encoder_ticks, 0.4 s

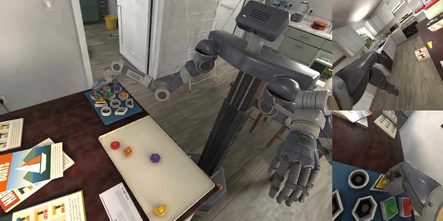R joints 35 47 8 67 7 -79 -20, 556 -538 67, 0 0 -100, 93 -37 0, 8, tips 16 36 124, 24 59 125, 6 60 125, -10 43 56, -22 42 51. L joints 75 93 -45 109 59 -90 43, 489 381 410, 40 15 -91, -85 -31 -42, 96, tips 15 12 123, 21 -106 124, 4 -106 125, -13 -107 122, -28 -104 102. Torso joints 657. Base. Camera 880 356 821, -53 -52 -67, -77 63 12
2451,2581,2135,2810,2130,1152,1820,8,16,36,124,24,59,125,6,60,125,-10,43,56,-22,42,51,2898,3110,1535,3285,2724,1022,2534,96,15,12,123,21,-106,124,4,-106,125,-13,-107,122,-28,-104,102,657,0,0,2048

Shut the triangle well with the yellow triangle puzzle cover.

2450,2573,2135,2815,2130,1154,1820,0,18,56,116,22,48,122,6,50,120,-11,42,56,-21,41,51,2898,3110,1536,3285,2724,1022,2534,96,15,12,123,21,-106,124,4,-106,125,-13,-107,122,-28,-104,102,657,0,0,2048
